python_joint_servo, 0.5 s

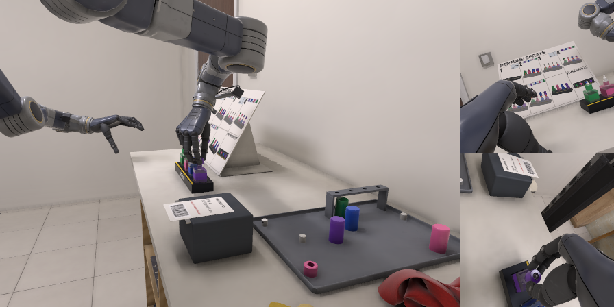R joints 23 77 -96 57 101 -103 -139, 475 -166 929, 8 -4 -100, -99 7 -9, 15, tips 15 31 124, 24 60 125, 6 61 126, -10 43 56, -22 42 51. L joints 16 43 25 35 65 -91 -84, 604 199 929, 16 -73 -66, -57 48 -66, 96, tips 15 12 123, 21 -106 124, 4 -106 125, -13 -107 122, -28 -104 102. Torso joints 655. Base. Camera -263 -584 1149, 89 39 -24, 41 -91 1
right.servo_j([0.394, 1.336, -1.677, 0.994, 1.765, -1.802, -2.429])
right.gripper.move(0.015)
right.move_thumb(0.015, 0.031, 0.124)
right.move_index(0.024, 0.060, 0.125)
right.move_middle(0.006, 0.061, 0.126)
right.move_ring(-0.010, 0.043, 0.056)
right.move_little(-0.022, 0.042, 0.051)
left.servo_j([0.283, 0.747, 0.440, 0.614, 1.131, -1.582, -1.471])
left.gripper.move(0.096)
left.move_thumb(0.015, 0.012, 0.123)
left.move_index(0.021, -0.106, 0.124)
left.move_middle(0.004, -0.106, 0.125)
left.move_ring(-0.013, -0.107, 0.122)
left.move_little(-0.028, -0.104, 0.102)
torso.move(0.655)
base.move(0.000, 0.000, 0.000)

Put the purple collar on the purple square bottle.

right.servo_j([0.394, 1.328, -1.679, 0.991, 1.760, -1.796, -2.431])
right.gripper.move(0.000)
right.move_thumb(0.016, 0.037, 0.122)
right.move_index(0.023, 0.057, 0.124)
right.move_middle(0.006, 0.059, 0.125)
right.move_ring(-0.010, 0.043, 0.057)
right.move_little(-0.021, 0.041, 0.052)
